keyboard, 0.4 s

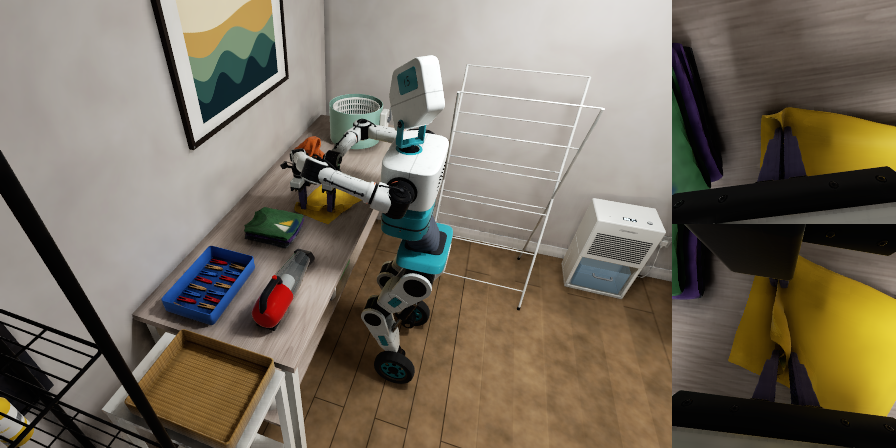R -29 1089 1487, -5 100 1, 34 0 94, 17. L -153 1093 1506, 4 100 -1, 34 0 94, 3. Base. Camera 1111, 0 62 78, 100 0 0

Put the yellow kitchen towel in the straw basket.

R> f4 s2 z10 L> x3
